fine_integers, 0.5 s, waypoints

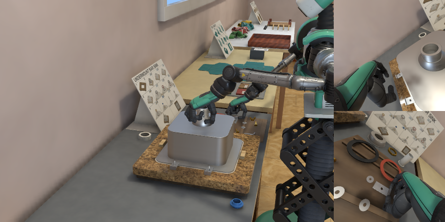R 377 -222 771, 0 0 -100, 100 -5 0, 10, tips 17 29 106, 18 64 108, 6 43 68, -10 40 61, -21 39 55. L 419 412 991, 1 0 -100, -100 -9 -1, 13, tips 17 -27 106, 17 -67 107, 7 -43 74, -9 -40 66, -21 -39 60. Base. Camera 144 1618 1513, 29 -89 -36, -95 -31 0
37699,-22244,77051,-22710,-21649,-34,956,1735,2919,10627,1757,6404,10781,620,4345,6792,-999,3958,6050,-2136,3948,5478,41889,41249,99077,-23167,21177,-72,1304,1746,-2715,10637,1724,-6731,10731,658,-4308,7438,-945,-4021,6599,-2087,-3872,5984,0,0,0

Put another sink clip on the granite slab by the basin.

36397,-22117,77022,-22694,-21634,-27,915,1735,2827,10628,1756,6308,10783,622,4349,6742,-1006,3972,5918,-2103,3934,5411,41894,41243,99074,-23167,21177,-70,1308,1738,-2674,10710,1713,-6730,10724,658,-4335,7392,-949,-4029,6603,-2065,-3864,5984,-1,0,0
